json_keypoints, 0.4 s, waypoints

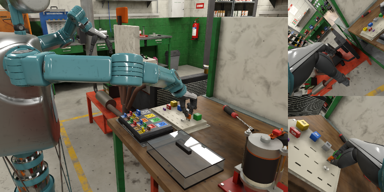R 677 -284 52, 8 0 -100, 100 0 8, 0, tips 15 38 124, 16 57 125, 7 44 67. L 443 187 288, 0 0 -100, -100 0 0, 96, tips 15 12 123, 21 -106 124, 4 -106 125. Base. Camera 72 -958 480, 45 82 -36, 87 -49 -2
{"right": {"points": [666.7, -284.1, 171.9, 666.9, -284.3, 51.5, 686.9, -284.3, 53.2], "thumb": [14.8, 38.5, 124.0], "index": [15.9, 57.0, 125.2], "middle": [6.7, 43.9, 66.6]}, "left": {"points": [442.6, 186.6, 408.2, 384.6, 186.5, 288.2, 500.6, 186.6, 288.2], "thumb": [15.2, 12.0, 123.1], "index": [21.2, -105.7, 124.2], "middle": [4.1, -106.2, 125.3]}, "base": [0.0, 0.0, 0.000]}

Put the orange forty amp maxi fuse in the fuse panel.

{"right": {"points": [630.2, -269.4, 208.7, 630.4, -269.7, 88.3, 650.4, -270.0, 90.0], "thumb": [16.2, 52.9, 119.0], "index": [18.1, 42.9, 120.0], "middle": [6.7, 43.9, 63.6]}, "base": [-0.1, 0.2, 0.000]}
